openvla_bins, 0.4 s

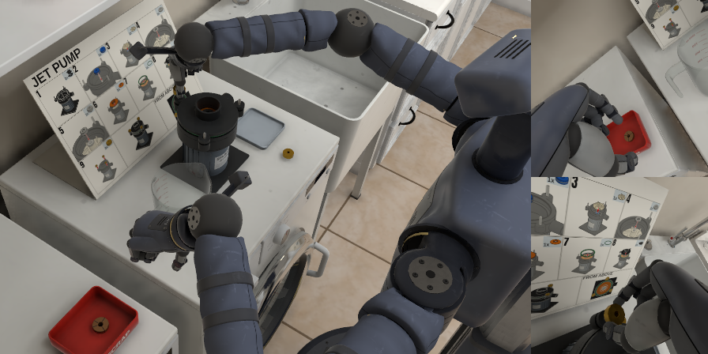R -189 -197 1303, -10 66 75, -22 -75 63, 11, tips 16 28 124, 16 63 125, 6 45 63, -10 43 56, -22 42 51. L -171 130 987, -11 65 75, 87 43 -25, 25, tips 14 -19 125, 15 -74 125, 7 -43 74, -10 -40 66, -22 -39 60. Base. Camera 1059, 11 -65 -75

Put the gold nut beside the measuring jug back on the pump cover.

128 132 133 128 128 128 0 128 128 128 128 128 128 128 128 128 128 128 128 128 128 128 128 128 128 128 128 128 69 128 128 128 128 128 128 128 128 128 128 128 128 128 128 128 128 128 128
